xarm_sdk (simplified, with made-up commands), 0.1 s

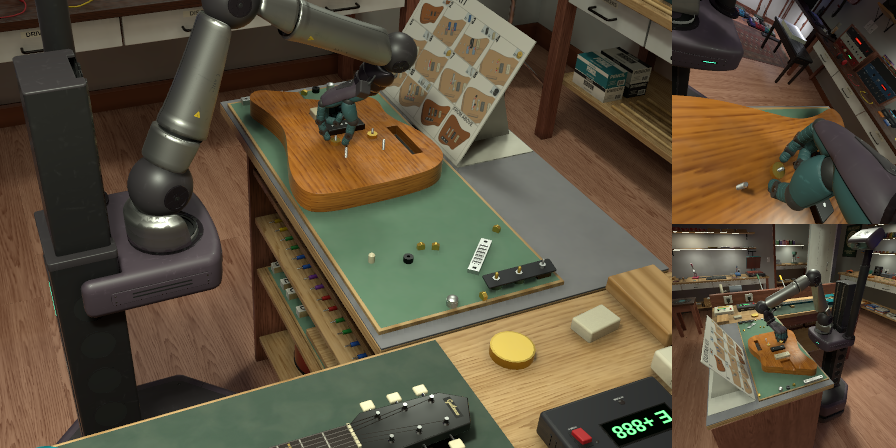R 453 114 930, 0 1 -100, -69 72 1, 14, tips 16 26 125, 15 67 125, 6 43 74, -10 40 66, -21 39 59. Base. Camera -184 -1321 1831, 33 74 -58, 92 -39 2
arm.set_servo_cartesian([453.2, 114.5, 930.4, 179.6, 0.4, -136.4])
arm.set_gripper_position(120)
arm.move_thumb(15.6, 26.5, 124.8)
arm.move_index(14.9, 67.0, 125.0)
arm.move_middle(6.2, 43.1, 73.5)
arm.move_ring(-9.7, 40.3, 65.9)
arm.move_little(-21.5, 39.5, 59.3)
base.move(0.0, 0.0, 0.0)

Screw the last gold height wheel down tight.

arm.set_servo_cartesian([452.7, 114.5, 929.5, 179.5, -0.3, -128.7])
arm.set_gripper_position(121)
arm.move_thumb(15.7, 26.3, 124.9)
arm.move_index(14.7, 66.6, 124.9)
arm.move_middle(5.7, 43.5, 73.6)
arm.move_ring(-9.7, 40.2, 65.5)
arm.move_little(-21.1, 39.5, 59.1)
base.move(-0.1, 0.0, 0.0)
